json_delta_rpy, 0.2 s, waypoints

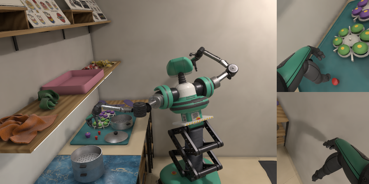R 418 -325 344, 1 0 -100, 100 0 1, 96, tips 15 -12 123, 21 106 124, 4 106 125, -13 107 122, -28 104 102. L 280 752 69, 0 -1 -100, -86 -52 0, 55, tips 15 -12 124, 24 -82 125, 6 -82 125, -10 -40 64, -21 -39 58. Base. Camera -1439 1052 885, 88 -36 -31, -41 -91 -8

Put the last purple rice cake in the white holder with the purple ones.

{"right": {"position": {"x": 0.3, "y": 0.1, "z": -0.1}}, "left": {"position": {"x": -27.7, "y": 44.3, "z": -0.3}, "rotation": {"roll": 0.3, "pitch": 0.1, "yaw": 0.1}, "grip": 0.59, "thumb": {"thumb_x": 0.1, "thumb_y": 0.6, "thumb_z": 0.0}, "index": {"index_x": 0.0, "index_y": -0.6, "index_z": -0.3}, "middle": {"middle_x": 0.0, "middle_y": -1.2, "middle_z": 0.0}, "ring": {"ring_x": 0.0, "ring_y": 0.0, "ring_z": 1.4}, "little": {"little_x": -0.3, "little_y": -0.1, "little_z": 1.4}}, "base": {"forward": -0.1, "left": -0.1, "turn_left": 0.0}}
